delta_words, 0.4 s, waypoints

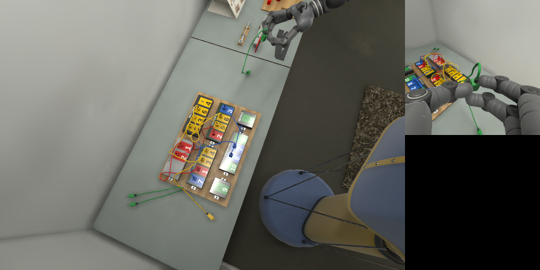R 215 793 675, -86 45 -24, -29 -4 96, 0, tips 0 -11 159, 15 18 164, -15 0 157. Base. Camera 2005, -5 95 32, 100 5 0

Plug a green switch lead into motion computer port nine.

R left 26 down 50 near 62 tipnear 2 ccw 6 tipleft 5t500515489i500479488m500493495 B500500500
